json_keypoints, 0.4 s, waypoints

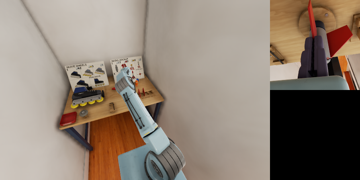R 743 -1 109, 0 -1 -100, -1 -100 1, 2. Camera 19 158 742, 70 -24 -67, -32 -95 0
{"arm": {"points": [743.1, 0.2, 229.4, 743.6, 9.8, 109.3, 743.4, -12.0, 109.5]}}

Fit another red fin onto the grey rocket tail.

{"arm": {"points": [743.0, 0.2, 229.4, 743.6, 16.8, 109.2, 743.3, -19.0, 109.6]}}
